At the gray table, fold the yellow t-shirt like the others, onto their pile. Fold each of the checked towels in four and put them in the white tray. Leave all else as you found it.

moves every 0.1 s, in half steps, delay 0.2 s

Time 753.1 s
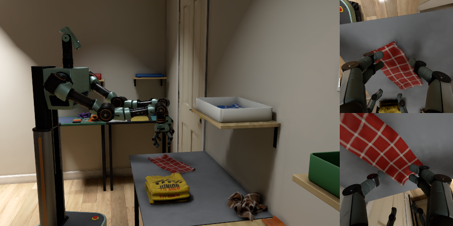C510 R488630699506599513402503520050t500466646i512533646m488533647e405576684 L490630735504599486600497502050t500534646i512467647m488467647e411575765

B502562442
B502567438
B503568437
B503571434
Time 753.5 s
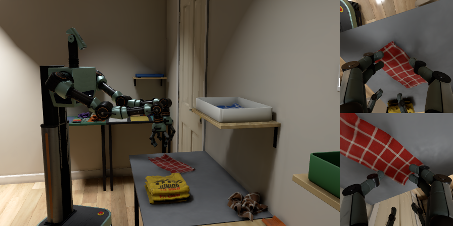C510 R484630699508599512406503535050t500466646i512533646m488533647e400576696 L492630735501599486599497487050t500534646i512467647m488467647e417575775

B503568437
B503566439
B503559444
B502552451
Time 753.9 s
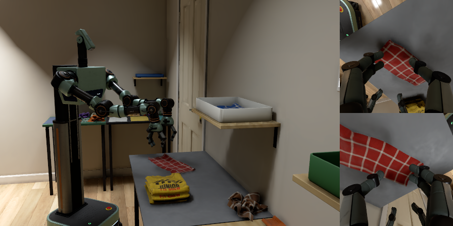C510 R479630699510599510414504551050t500466646i512533646m488533647e396576711 L494630733499599485595497469050t500534646i512467647m488467647e428575785

B501543460
B500535468
B500523477
B500511488
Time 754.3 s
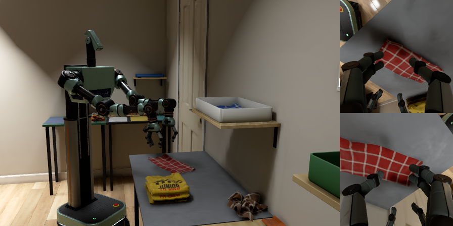C510 R476630699511599508422503562050t500466646i512533646m488533647e395576723 L496630730497599486590497456050t500534646i512467647m488467647e438575792

B501506494
B504512489
B509525477
B513538466
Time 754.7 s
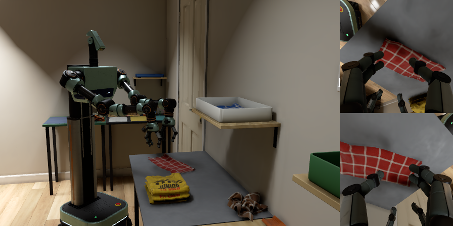C510 R475630698512599508424503565050t500466646i512533646m488533647e395576726 L495630729496599486588497453050t500534646i512467647m488467647e440575793

B517549456
B520555450
B523561444
B524563441
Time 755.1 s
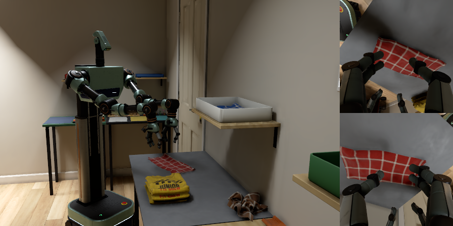C510 R477630696512599507431503573050t500466646i512533646m488533647e400576731 L501630724495599486583497444050t500534646i512467647m488467647e451575794

B524563441
B524561443
B521554449
B518547455
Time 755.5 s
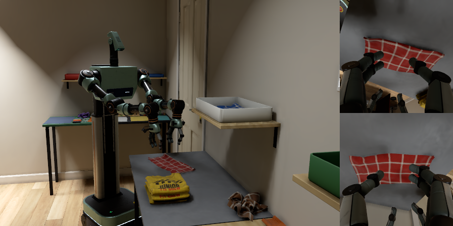C510 R480630691513599505445503583050t500466646i512533646m488533647e409576739 L508630715493599487572497431050t500534646i512467647m488467647e470575792

B515540462
B510529473
B506518483
hold
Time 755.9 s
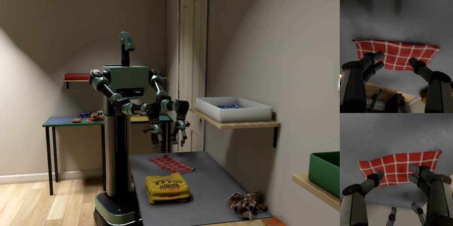C510 R482630687514599503455503589050t500466646i512533646m488533647e418576743 L512630707491599488563497423050t500534646i512467647m488467647e485575789

hold
hold
R496498502
hold
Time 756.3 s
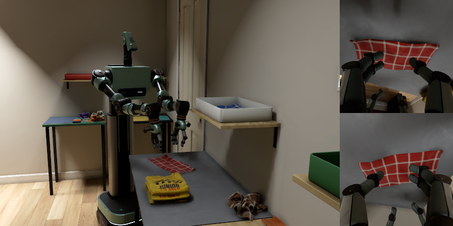C510 R481630687514599503457503590050t500466646i512533646m488533647e420576744 L512630706491599489562497421050t500534646i512467647m488467647e488576788

hold
hold
hold
hold
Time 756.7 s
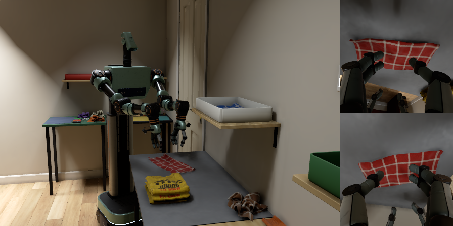C510 R481630687514599503457503590050t500466646i512533646m488533647e419576744 L512630706491599489562497421050t500534646i512467647m488467647e488575787

hold
hold
B506501500
B517503501
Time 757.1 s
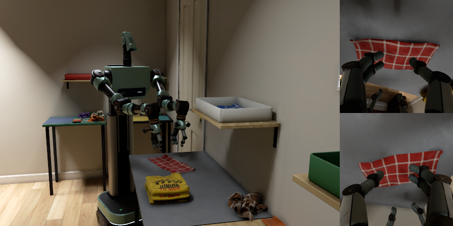C510 R481630687514599503457503590050t500466646i512533646m488533647e420576744 L512630706491599489562497421050t500534646i512467647m488467647e488575787

B527505501
B527505501
B517503501
hold
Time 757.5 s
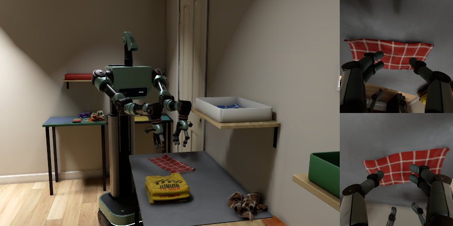C510 R486630681514599503457504590050t500466646i512533646m488533647e424576740 L517630701491599488562496421050t500534646i512467647m488467647e493575783

hold
hold
hold
hold
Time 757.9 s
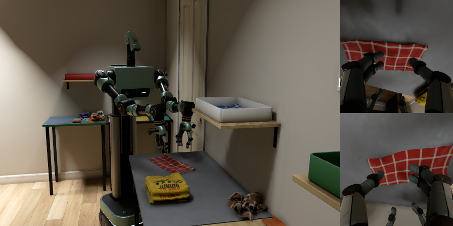C510 R489630680514599503457504590050t500466646i512533646m488533647e427577737 L519629699491599488562496422050t500534646i512467647m488467647e495576780

hold
hold
hold
hold
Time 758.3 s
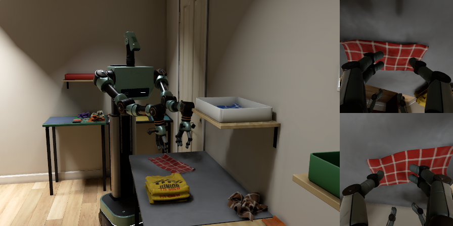C510 R489631679514599503457503590050t500466646i512533646m488533647e427576737 L520630699491599489562497422050t500534646i512467647m488467647e495575780

hold
R502518513501500502500 L488518503502500499500
R507536523502498504500 L476538505504500500500
R506548532503498505500 L468548506506500499500
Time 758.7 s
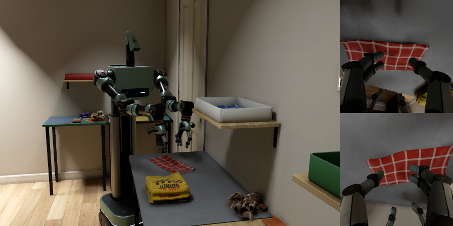C510 R489630680514599503457504590050t500466646i512533646m488533647e427576737 L519630699491599489562496422050t500534646i512467647m488467647e495576780

R504546531 L471546509
R503546530499500503500 L474546510504500498500
R502548528499498503500 L474548510
R499548527501498502500 L476548509
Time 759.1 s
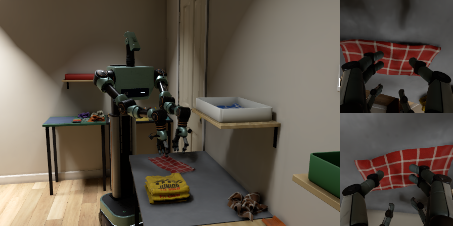C510 R490640685511599504456501590050t500466646i512533646m488533647e428578739 L514640700492599492562499422050t500534646i512467647m488467647e492577780

R496548524 L479550512
R495550522 L482550513
R497546521 L482546513
R498528514 L487528510
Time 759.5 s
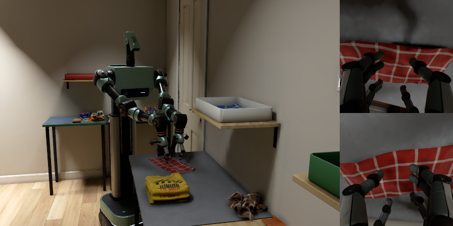C510 R490651690509599505455500589050t500466646i512533646m488533647e428580742 L509651702492599493562500421050t500534646i512467647m488467647e490579781

hold
hold
hold
hold
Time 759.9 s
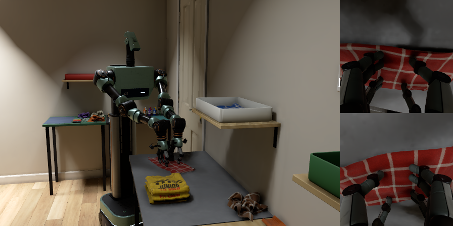C510 R490657692510599505455500589050t500466646i512533646m488533647e428581743 L507657703492599493562500421050t500534646i512467647m488467647e489580782

hold
L500496504
hold
L500496504
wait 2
R497498504 L499498503
R497500504 L499502503
R497502504 L497504504
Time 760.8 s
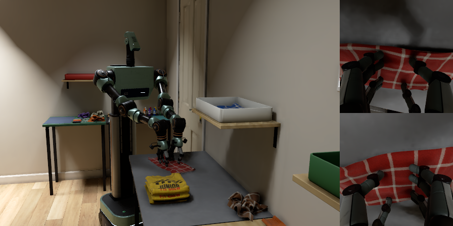C510 R490656692510599505455500589050t500466646i512533646m488533647e428581743 L508656703492599493562500421050t500534646i512467647m488467647e489580782

R497502504 L497506504
R497502504 L497508504
L497508504
R498504501
